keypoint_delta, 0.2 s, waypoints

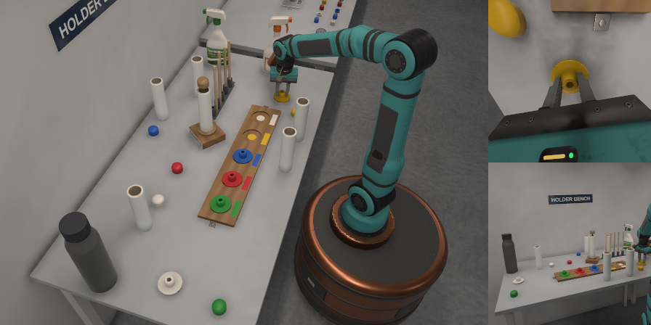R 172 1120 1407, 0 100 0, -100 0 8, 29. Base. Camera 1145, 1 74 67, 100 -1 0

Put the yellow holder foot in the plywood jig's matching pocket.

R497485496491499501510499499 B500500500
